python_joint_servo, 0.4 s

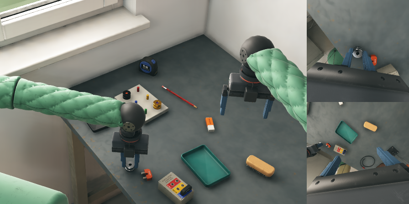R joints -8 121 19 110 122 -88 26, 616 -511 1125, 0 0 -100, 0 -100 0, 110. L joints 98 11 -98 104 95 -82 93, 628 -189 848, 0 0 -100, 0 -100 0, 29. Torso joints 509. Camera -441 -291 2103, 74 3 -68, 7 -100 4
right.servo_j([-0.141, 2.111, 0.329, 1.913, 2.122, -1.529, 0.461])
right.gripper.move(0.110)
left.servo_j([1.707, 0.195, -1.707, 1.823, 1.666, -1.427, 1.617])
left.gripper.move(0.029)
torso.move(0.509)

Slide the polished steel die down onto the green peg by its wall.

right.servo_j([-0.137, 2.110, 0.327, 1.916, 2.121, -1.529, 0.463])
left.servo_j([1.749, 0.202, -1.661, 1.820, 1.719, -1.471, 1.607])
left.gripper.move(0.000)
torso.move(0.510)
